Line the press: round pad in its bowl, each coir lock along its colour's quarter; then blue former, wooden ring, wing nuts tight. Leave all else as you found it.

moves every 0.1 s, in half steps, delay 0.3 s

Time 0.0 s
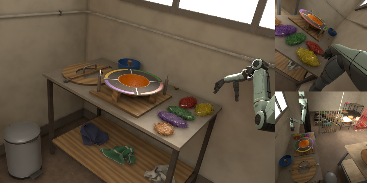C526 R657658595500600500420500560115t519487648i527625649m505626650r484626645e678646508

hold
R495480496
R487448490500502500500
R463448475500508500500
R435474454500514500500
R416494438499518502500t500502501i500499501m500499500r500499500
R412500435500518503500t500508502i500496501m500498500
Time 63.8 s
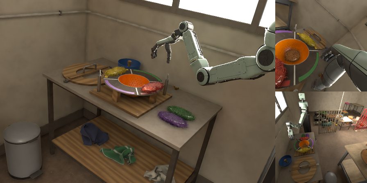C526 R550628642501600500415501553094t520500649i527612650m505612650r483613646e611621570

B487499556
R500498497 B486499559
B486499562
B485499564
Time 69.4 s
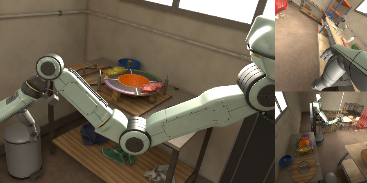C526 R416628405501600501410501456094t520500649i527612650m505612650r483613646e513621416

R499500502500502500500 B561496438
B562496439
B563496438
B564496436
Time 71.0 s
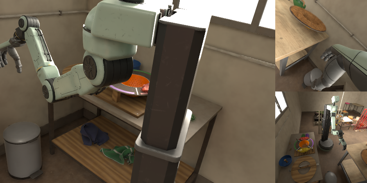C526 R354628542501600500406501534094t520500649i527612650m505612650r483613646e430621480

B559496443
B558496445
B556496447
B553497450
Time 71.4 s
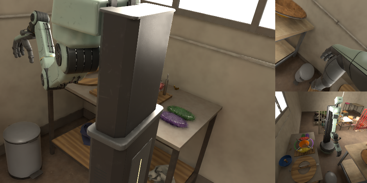C526 R358628580501600500414501552094t520500649i527612650m505612650r483613646e420621504

B551497453
B548497455
B546498458
R498500499 B543498462
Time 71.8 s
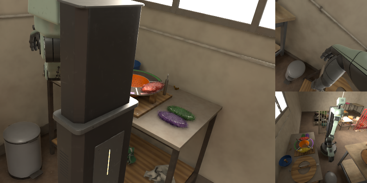C526 R366628612501600500425501566094t520500649i527612650m505612650r483613646e414621527

B540498463
B537498466
B534499471
B530499475
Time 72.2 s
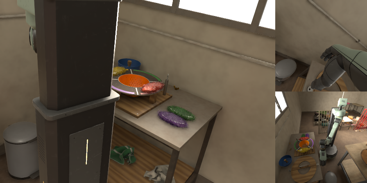C526 R377628637501600500435501576094t520500649i527612650m505612650r483613646e413621547

B527499478
B524499481
B520500485
R497500498500498500500 B516500488
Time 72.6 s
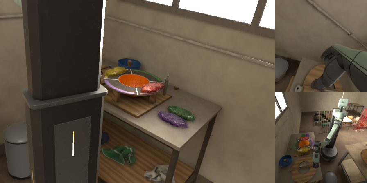C526 R388628654501600499443501582094t520500649i527612650m505612650r483613646e414621561

R497498498 B513500489
B509500491
B505500494
B502500496
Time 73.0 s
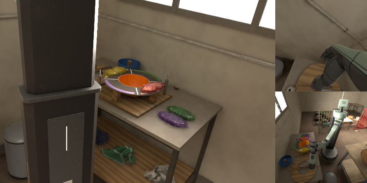C526 R392629663501600499447501585094t520500649i527612650m505612650r483613646e414621570

B500500493
B500500488
B500500482
B500500477
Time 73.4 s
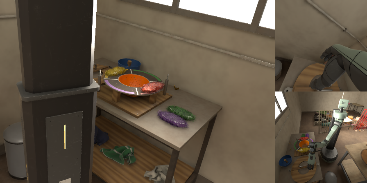C526 R393628665501600499448501585094t520500649i527612650m505612650r483613646e414621573

R503500500 B500500472
B500500466
B500500461
B500500457
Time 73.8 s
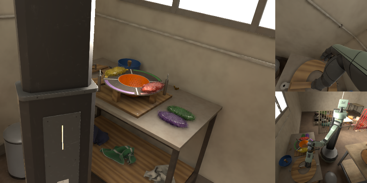C526 R405628667501600499453501588094t520500649i527612650m505612650r483613646e419621573

R502500501 B500500452
B500500448
B500500444
R501500498 B500500441
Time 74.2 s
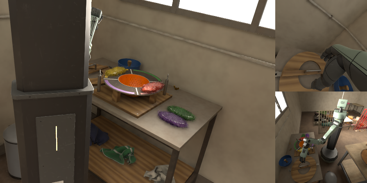C526 R429628668501600499464501593094t520500649i527612650m505612650r483613646e431621573

R501500498500502500500 B500500438
B500500436
B499500434
B499500432
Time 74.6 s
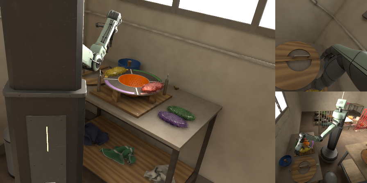C526 R464628665501600499481501598094t520500649i527612650m505612650r483613646e448621571

B500500431
B500500431
B500500432
B500500434
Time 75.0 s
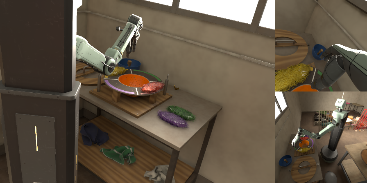C526 R502628653500600499502501600094t520500649i527612650m505612650r483613646e468621565

B500500435
B500500437
B500500439
B500500442
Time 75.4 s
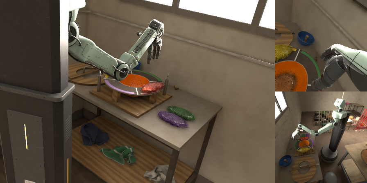C526 R538628633500600499523501597094t520500649i527612650m505612650r483613646e486621554

B500499446
B500499450
B500499454
B499499459
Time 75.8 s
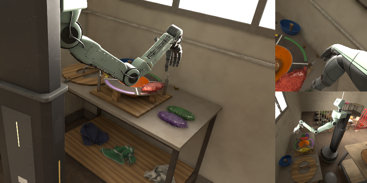C526 R566628610500600499541501591094t520500649i527612650m505612650r483613646e501621542

R499500502 B499499464
B500499469
B500499475
B500499482
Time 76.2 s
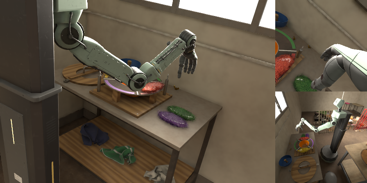C526 R583628590500600499553501585094t520500649i527612650m505612650r483613646e510621530

R499500502 B500499487
R498498503500498500500 B500499493
hold
hold
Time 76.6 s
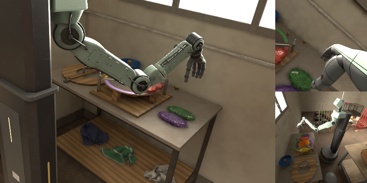C526 R591628578500600499559501581094t520500649i527612650m505612650r483613646e514621523

hold
hold
hold
R500482500 B500500500
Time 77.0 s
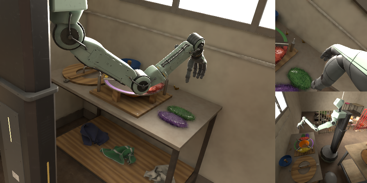C526 R592628577500600499558501581094t520500649i527612650m505612650r483613646e515621522

R497474500
R494518501
R493576502500502500500
R493602502
R494602501
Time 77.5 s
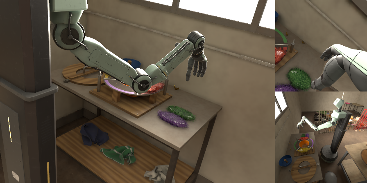C526 R592625577500600499558501581094t520500649i527612650m505612650r483613646e516619523

R493602500500502500500
R493600500
R492598501
R493592502
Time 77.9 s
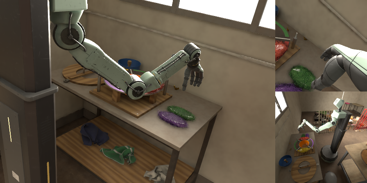C526 R591644578499600499559501581094t520500649i527612650m505612650r483613646e509629521

R494576501
R496554499501502498500
R498530499
hold
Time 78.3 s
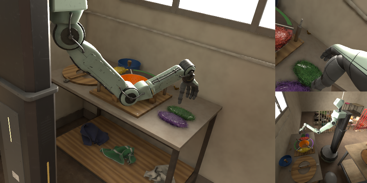C526 R589666578499600499560502580094t520500649i527612650m505612650r483613646e502637518

hold
hold
R499526502
R499550502
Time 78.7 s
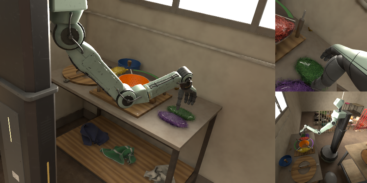C526 R589674578500600499561501580094t520500649i527612650m505612650r483613646e499639517

R497554500
R500544500500500500500
R500534500
R500520500
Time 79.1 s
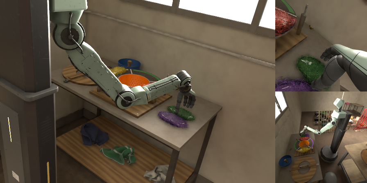C526 R588681578500600499560501580094t520500649i527612650m505612650r483613646e498640517

R498510499
hold
hold
Rt500502500i500497500m500498500r500499500
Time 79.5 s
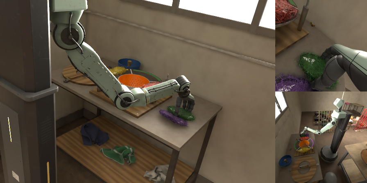C526 R589687578499600499560501580093t519500649i527612650m505612650r483613646e497641516

Rt500505500i500494500m500494500r500495500
Rt500508500i500491500m500491500r500492500
Rt500510500i500490500m500489500r500490500
Rt500511500i500494500m500488500r500489500
Rt500504500i500494500m500495500r500495500
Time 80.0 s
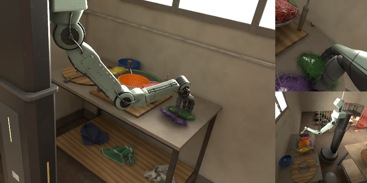C526 R588687578500600499560501580090t520502649i527609650m505611650r483612646e497641516

Rt500503500i500495500m500495500r500495500
Rt500503500i500495500
hold
Rt500501500i500498500m499500500r500497500
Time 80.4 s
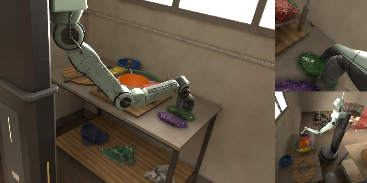C526 R588687578500600499560501580069t520512649i527601650m505599649r484600646e497641516

Rt500506500i500495500m500498500r500495500
Rt500511499i500492500m500497500
Rt500513499i500491500m500496500r500496500
Rt500511499i500491500m500495500r500496500
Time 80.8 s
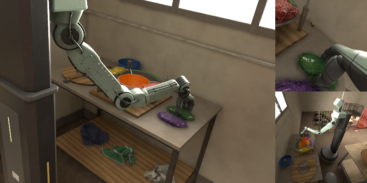C526 R588687578500600499561501580065t520514649i527599650m505597650r484597646e497641516

Rt500505500m500495500r500495500
Rt500501500m500495500r500494500
Ri500496500m500496500r500494500
Rr500495500
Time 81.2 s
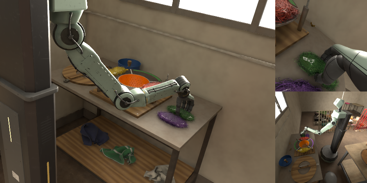C526 R588687578500600500561501580049t520525648i527592650m505594650r484592646e497641516

Rt500499500
Rm500499500r500498500
R500500500
R500496500
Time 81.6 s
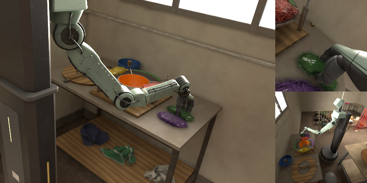C526 R588687578500600500561500580045t520525648i527590650m505589650r484585646e497641516

R500488500r500499500
R502480501m500499500
R500474500
R500468500
R500458500r500499500
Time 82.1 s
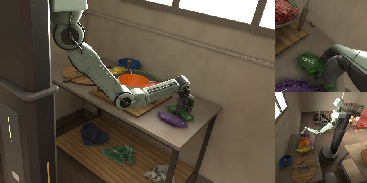C526 R588686578500600499561501580046t520523648i527588650m505588650r484584646e497641516

R500452500
R502452501
R502458501
R500476500
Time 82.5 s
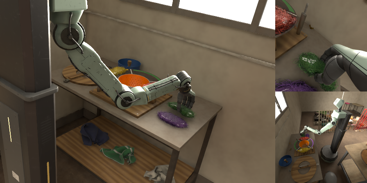C526 R588679578500600499561501580045t520523648i527588650m505587650r484583646e498640517

hold
hold
R498466503
R493432510
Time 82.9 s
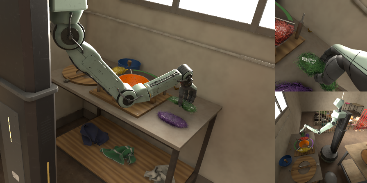C526 R589670578500600499560501580045t520523648i527588650m505587650r484583646e500638517

R480420527
R465424544
R460426555
R457430558
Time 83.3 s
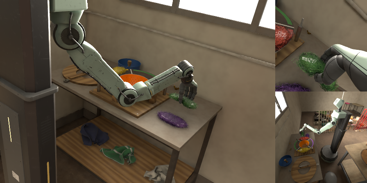C526 R588663579500600499561501580045t520523648i527588650m505587650r484583646e501637518

R455434561
R452438564
R447452568
R444466573
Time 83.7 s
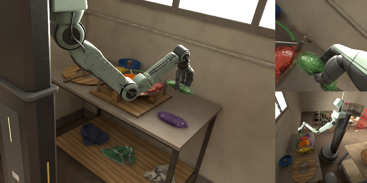C526 R580647590500600499561501580045t520523648i527588650m505587650r483583646e502633526

R440482578501498498500
R440494580
R440500580
R440500580502500501500
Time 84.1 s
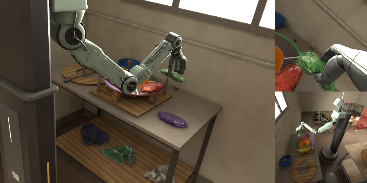C526 R568636605500600499561501580045t520523648i527588650m505587650r483583646e499629536

R438500581
R439502579
R439508579501500498500
R440518578
